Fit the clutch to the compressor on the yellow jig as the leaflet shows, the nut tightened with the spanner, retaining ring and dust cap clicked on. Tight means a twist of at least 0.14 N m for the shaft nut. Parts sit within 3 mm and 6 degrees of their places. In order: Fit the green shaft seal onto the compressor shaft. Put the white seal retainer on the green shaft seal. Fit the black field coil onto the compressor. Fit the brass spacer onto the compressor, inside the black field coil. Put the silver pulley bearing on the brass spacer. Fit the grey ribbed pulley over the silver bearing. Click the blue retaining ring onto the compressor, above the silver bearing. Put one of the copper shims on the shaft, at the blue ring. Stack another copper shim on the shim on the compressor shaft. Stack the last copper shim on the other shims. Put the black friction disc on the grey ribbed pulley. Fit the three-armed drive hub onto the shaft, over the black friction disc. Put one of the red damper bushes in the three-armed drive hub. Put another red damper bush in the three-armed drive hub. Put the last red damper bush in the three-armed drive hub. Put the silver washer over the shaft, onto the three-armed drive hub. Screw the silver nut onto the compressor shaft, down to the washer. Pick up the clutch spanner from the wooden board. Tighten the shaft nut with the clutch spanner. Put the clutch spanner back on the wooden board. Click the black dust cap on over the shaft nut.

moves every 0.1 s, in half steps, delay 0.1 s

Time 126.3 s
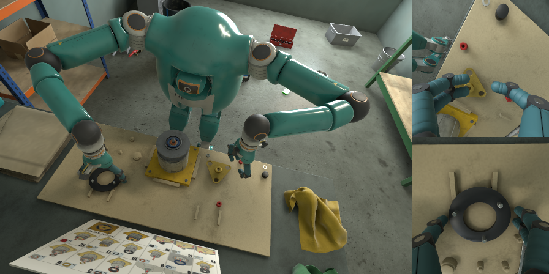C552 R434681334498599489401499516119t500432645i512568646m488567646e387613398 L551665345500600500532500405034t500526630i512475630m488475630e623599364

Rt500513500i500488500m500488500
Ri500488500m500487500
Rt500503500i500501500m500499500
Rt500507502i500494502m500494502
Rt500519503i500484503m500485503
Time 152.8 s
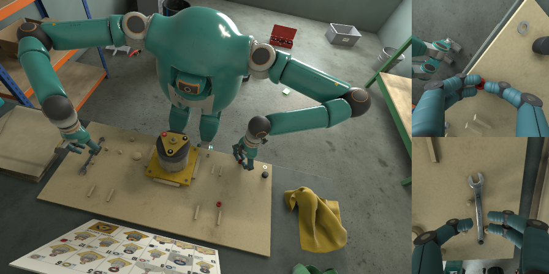C552 R413675355500600500402500522022t500480630i512519631m488519631e375606420 L561684360499600500539500408007t500514630i512493630m488488631e631602373

hold
hold
L500492500
L498480499
L491466498i500502499m500509494
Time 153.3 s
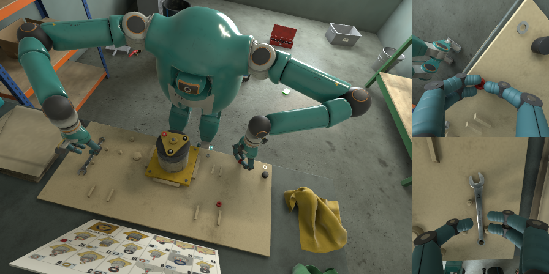C552 R413675355500600500402500522022t500480630i512519631m488519631e375607420 L561682360499600500539500408007t500514629i512494630m488487632e631601373

L481456499501500498500
L458446498e472492464
L434440497e452498444
L417438496e435502430
L411438496
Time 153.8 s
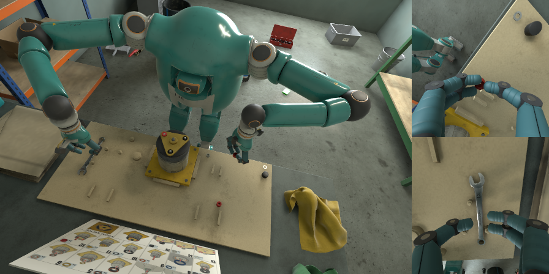C552 R413675355500600500402500522022t500480630i512519631m488519631e375606420 L548667360500600500539500408007t500514629i512494630m488487632e622599363

L409438496
L409440496i500501500m500510494
L409444496
L406444495
L407446497
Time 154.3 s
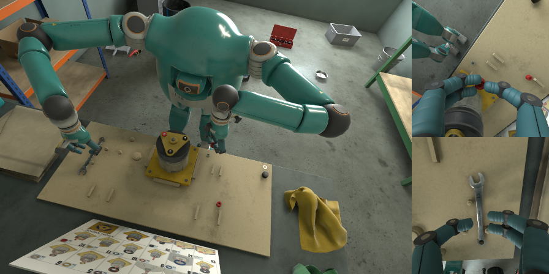C552 R413675355500600500402500522022t500480630i512519631m488519631e375607420 L523651359501600500539500408006t500514629i512494630m488487632e596598347

L405450497
L411462498e410476479
L422476497
L445492498499500502500i500500501m500511493
L466502498
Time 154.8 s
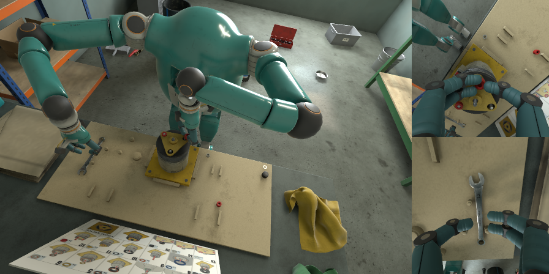C552 R413675355500600500402500522022t500480630i512519631m488519631e375607420 L502643359501600501539500408006t500514629i512494630m488487632e574593341

L485502498
hold
hold
hold
L504502501
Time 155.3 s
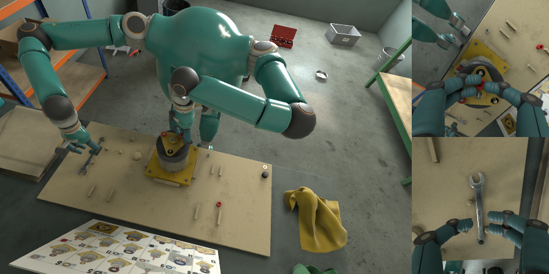C552 R413675355500600500402500522022t500480630i512519631m488519631e375607420 L500643359500600500539500408006t500514630i512494631m488487631e572593341

L507502502
L507502504
L507500504
L507500504
L507502504
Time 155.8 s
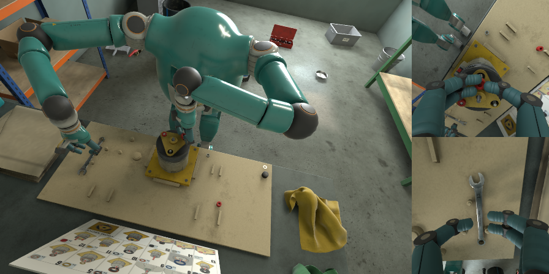C552 R413675355500600500402500522022t500480630i512519631m488519631e375607420 L502643359500600500539500408006t500514630i512494631m488487631e574593341

L505506503
L502508499
L502510499
L500510500
L500512500
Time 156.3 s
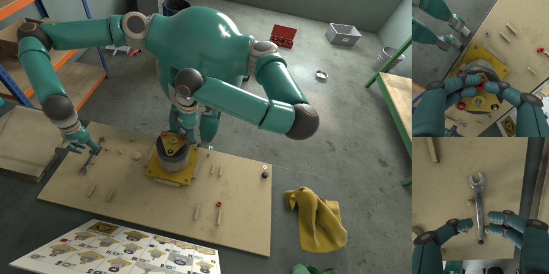C552 R413675355500600500402500522022t500480630i512519631m488519631e375607420 L502645360500600500539500408006t500514630i512494631m488487631e575595341

L499512498
L500510500
L500508500
L500506500
Lt500494497i500499501m500511492
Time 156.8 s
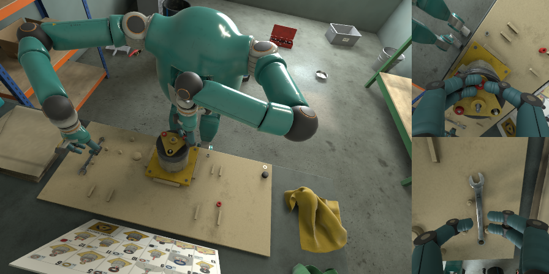C552 R413675355500600499402500522022t500480630i512519631m488519631e375606420 L502647360500600500539500408006t500514630i512494630m488487631e575596341

hold
hold
L500500500
hold
hold
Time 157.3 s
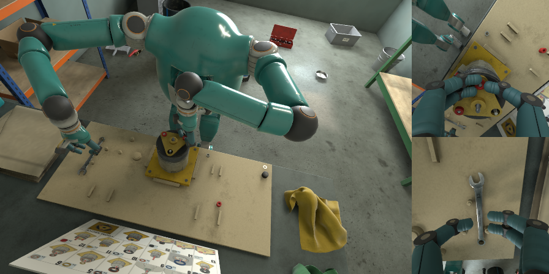C552 R413675355500600500402500522022t500480630i512519631m488519631e375607420 L502647360500600500539500408007t500514630i512494630m488488631e575596341

hold
L500500500
hold
hold
hold
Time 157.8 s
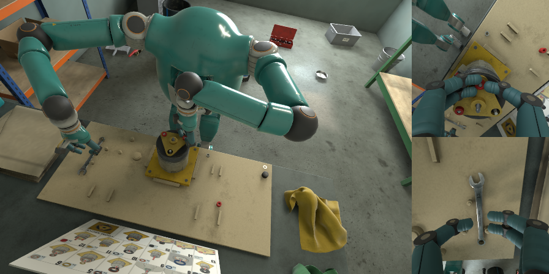C552 R413675355500600500402500522022t500480630i512519631m488519631e375607420 L502647360500600500539500408007t500514630i512494631m488488631e575596341

Lt500495498m500508496
L500502500t500499499i500499500m500502499
L500504500t500501500m500499500
Lt500503500i500497500m500498500
Lt500504500i500496500m500496500
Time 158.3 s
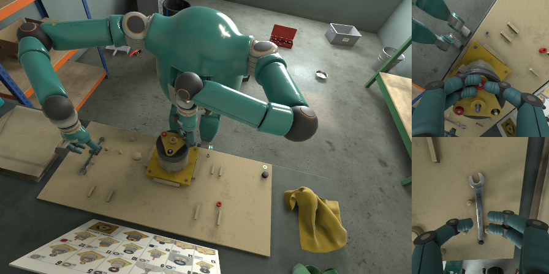C552 R413675355500600500402500522022t500480630i512519631m488519631e375607420 L502647360500600500539500408008t500515630i512493630m488487631e575596341

Lt500504500i500496500m500496500
Lt500501500i500496500
hold
hold
hold
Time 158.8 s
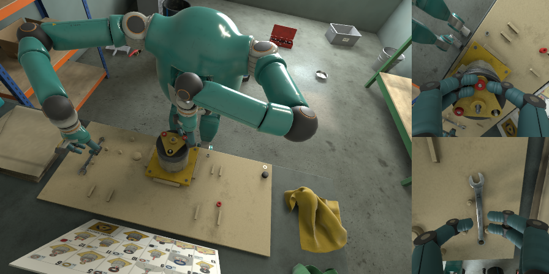C552 R413675355500600500402500522022t500480630i512519631m488519631e375607420 L502647360500600500539500408015t500518630i512488630m488483631e575596341

L500496500t500503500i500493500m500497500
L503484495500504500500
L507476489500512500500t500502500m500498500
L518484478500526500500
L527500465500538500500
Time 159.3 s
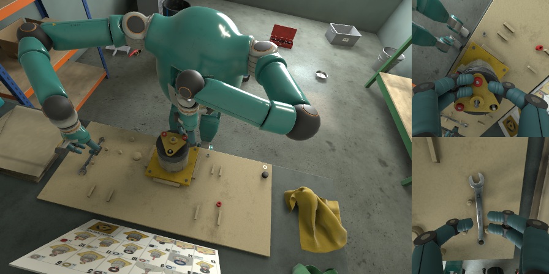C552 R413675355500600499402500522022t500480630i512519631m488519631e375606420 L504644357500600500530500405022t500521630i512481630m488481631e577595342

L534512454500550500500
L539518450500556500500
L541528448500560500500
L541536448500560500500
L541540448500560500500
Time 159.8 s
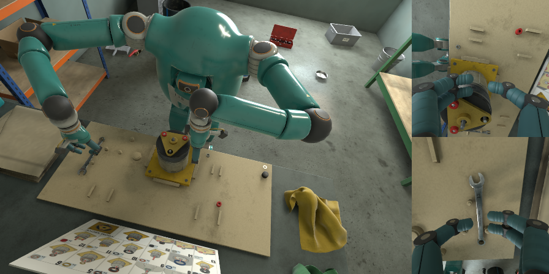C552 R413675355500600499402500522022t500480630i512519631m488519631e375607420 L514650344500600501480500402023t500521630i512481630m488481631e589600344

L541540448500560500500
L541542448500560500500
L541542448498560501500
L539544449498560501500
L539544450500560500500
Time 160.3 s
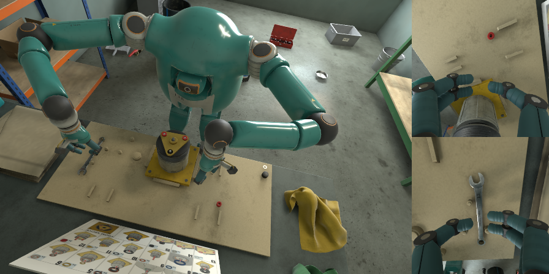C552 R413675355500600499402500522022t500480630i512519631m488519631e375606420 L525661330500600500431500427023t500521630i512481630m488481631e598606347

L539548450500560500500
L541548450498558501500
L536544454498552501500e515508508
L530538462500544500500
L519526473500532500500
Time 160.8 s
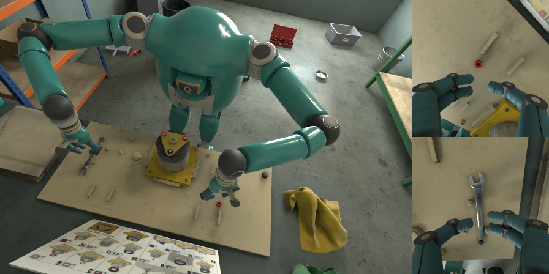C552 R413675355500600499402500522022t500480630i512519631m488519631e375606420 L534673317500600500405500469023t500521630i512481630m488481631e602610349

L512520484500518500500
L506508494498508501500
L502502499
hold
hold
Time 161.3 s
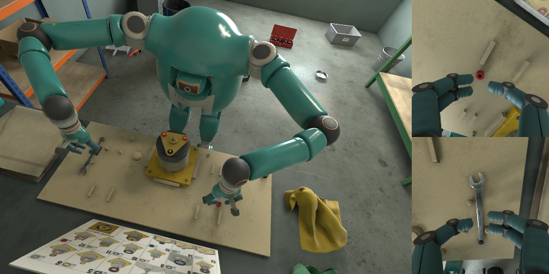C552 R413675355500600500402500522022t500480630i512519631m488519631e375606420 L536675315500600500403500477023t500521630i512481630m488481631e603611349

L500512500
L502524499
L502530499
L500528500
L500526500
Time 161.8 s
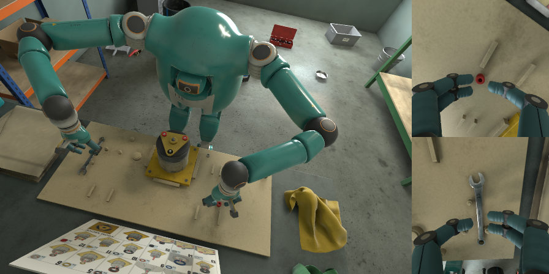C552 R413675355500600500402500522022t500480630i512519631m488519631e375606420 L536681315500600500403500477023t500521630i512481630m488481631e603614349

L500520500
L500512500
hold
hold
Lt500494500i500504500m500505500
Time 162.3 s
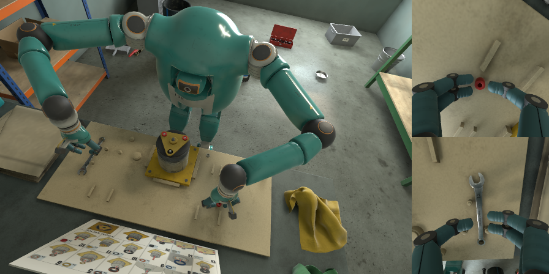C552 R413675355500600500402500522022t500480630i512519631m488519631e375606420 L536684315500600500403500477023t500521630i512481630m488481631e602615349

Lt500493500i500505500
Li500505500m500506500
Lt500497500i500505500m500506500
Lt500497500i500505500m500506500
Lt500502500i500505500m500501499
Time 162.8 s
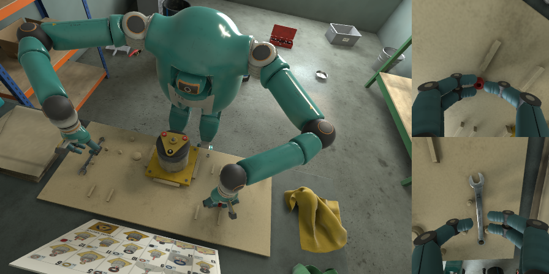C552 R413675355500600500402500522022t500480630i512519631m488519631e375606420 L536684315500600500403500477009t500514630i512488631m488488632e602615349

Lt500500498i500501499m500502498
Lt500497497i500502498m500503497
Lt500495497
Lt500496498m500503499
Li500503499m500504499
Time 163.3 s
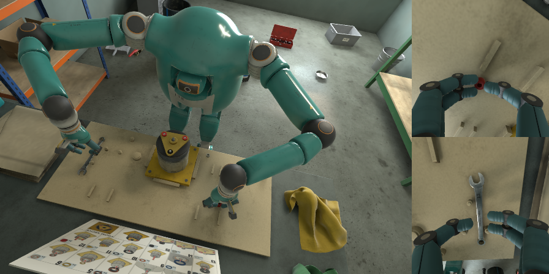C552 R413675355500600500402500522022t500480630i512519631m488519631e375606420 L536684315500600500403500477009t500514628i512488630m488488630e602615349

hold
Li500503498
Lt500496499
hold
hold
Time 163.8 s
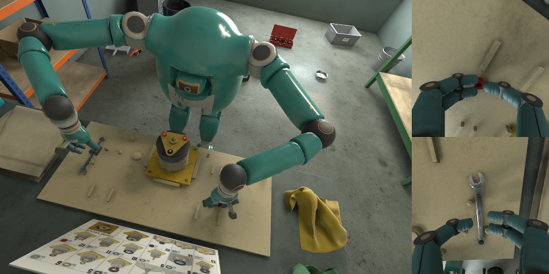C552 R413675355500600500402500522022t500480630i512519631m488519631e375606420 L536684315500600500403500477009t500514629i512488630m488488631e602615349

L500492500
L500480500
L495464504
L486454508
L467446521
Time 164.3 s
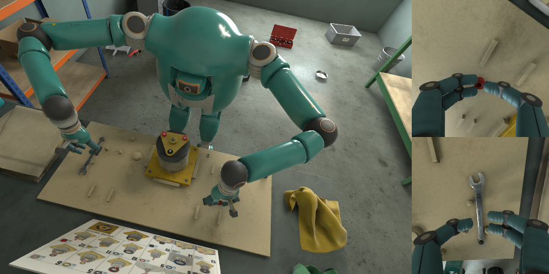C552 R413675355500600500402500522022t500480630i512519631m488519631e375606420 L535677316500600500403500477009t500514629i512488630m488488631e602612349

L447442533
L435436541
L431436542
L429436542
L430438544
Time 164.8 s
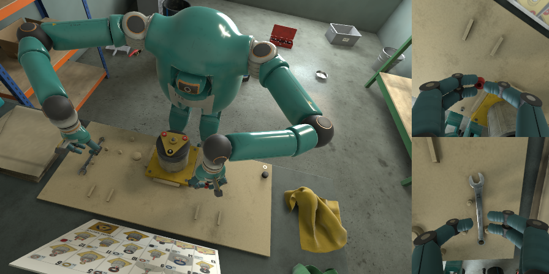C552 R413675355500600500402500522022t500480630i512519631m488519631e375606420 L519660326500600500403500477009t500514629i512488630m488488631e592606344

L429438547
L428438545
L426440545
L428448545e426466491
L436466543
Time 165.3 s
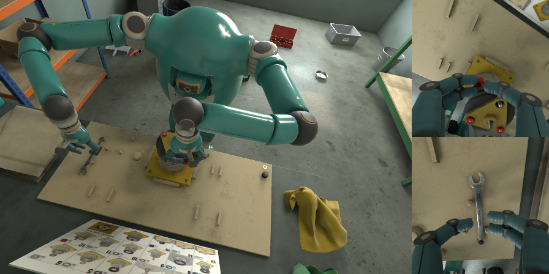C552 R413675355500600500402500522022t500480630i512519631m488519631e375607420 L499644339500600500403500477009t500514629i512488630m488488631e573598341

L442484536
L459500525
L477508515
L491508505
L498504501t500497499i500504498m500505497
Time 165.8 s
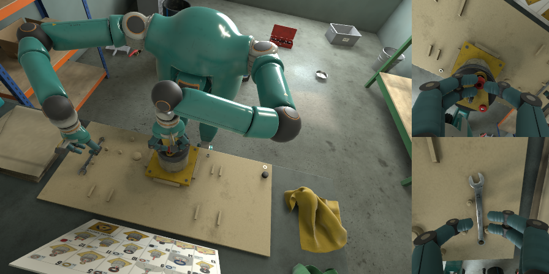C552 R413675355500600500402500522022t500480630i512519631m488519631e375607420 L490643345500600500403500477009t500514629i512488630m488488631e564597341

hold
hold
L500500500502500499500
L502500499505500496500
L502502499508500493500
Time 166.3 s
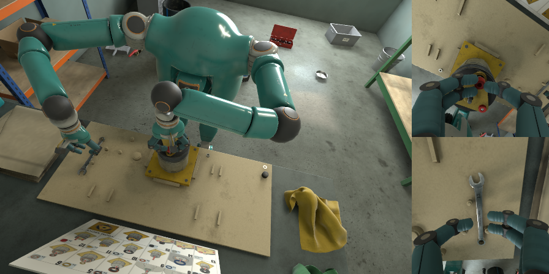C552 R413675355500600500402500522022t500480630i512519631m488519631e375607420 L490644345501600502403501477009t500514629i512488630m488488631e564597341

L500504500506502494500
L500508500
L500510500
L500510500
L500510500
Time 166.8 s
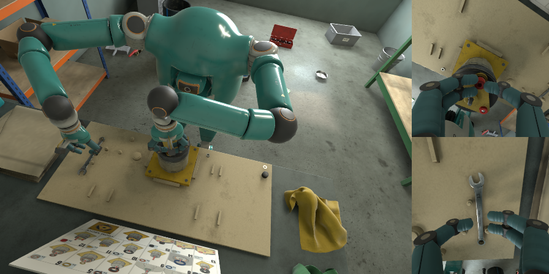C552 R413675355500600500402500522022t500480630i512519631m488519631e375607420 L490646345504600504403505478009t500514629i512488630m488488631e562598341

L500510500
L500508500
L500510500i500504498
Lt500496498i500505498m500506497
Lt500495498
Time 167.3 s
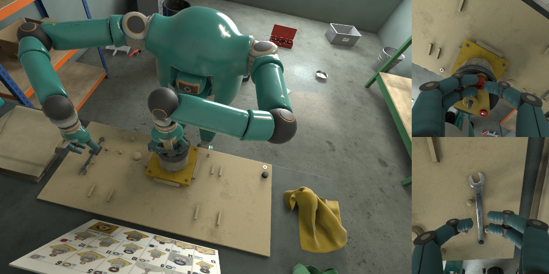C552 R413675355500600500402500522022t500480630i512519631m488519631e375607420 L490648345504600504403505478009t500514629i512488630m488489631e562600340

Lt500497499i500504498m500504497
L500500500
Lt500498499i500503498m500503498
Lt500499500i500501500m500501500
Lt500501500i500499500m500499500
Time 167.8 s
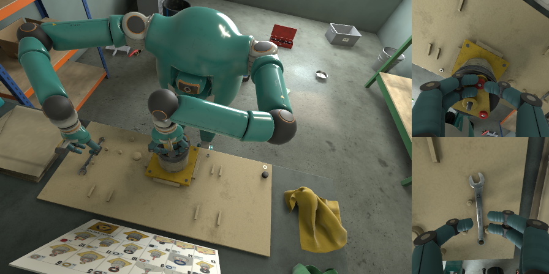C552 R413675355500600500402500522022t500480630i512519631m488519631e375607420 L490648345504600504403505478009t500514629i512489630m488488631e563600340

Lt500502500i500498500m500498500
Lt500504500i500496500m500496500
Lt500504500i500496500m500496500
hold
hold
